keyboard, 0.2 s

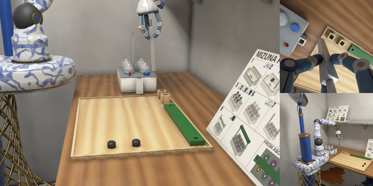R 48 121 1292, 18 98 -5, 18 -8 -98, 16, tips 0 -16 146, 13 8 146, -15 8 146. Base. Camera 394, 0 28 96, 100 0 0

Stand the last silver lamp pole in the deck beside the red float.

> a27 r12 w26 i1 e1 x15
